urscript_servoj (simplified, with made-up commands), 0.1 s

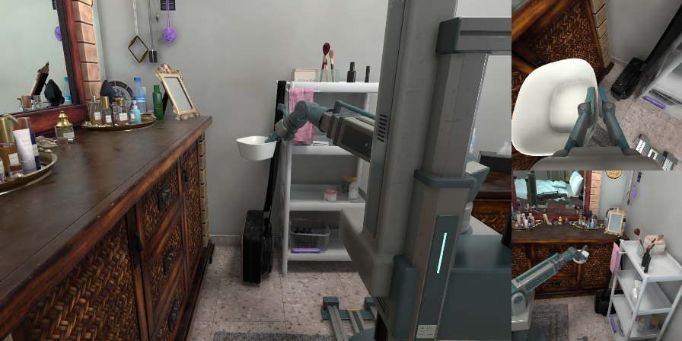R joints -35 103 18 26 10 -52 0, 578 409 417, 55 56 -62, 60 -78 -17, 4. Torso joints 358. Base. Camera -697 461 675, 96 0 -28, 0 -100 1
servoj([-0.6117, 1.7927, 0.018, 0.026, 0.1788, -0.9031, -0.0014])
rq_move(246)
set_torso([0.358])
set_base([0.000, 0.000, 0.0000])

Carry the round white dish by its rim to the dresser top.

servoj([-0.6965, 1.8648, 0.029, 0.036, 0.1604, -0.9650, 0.0323])
rq_move(255)
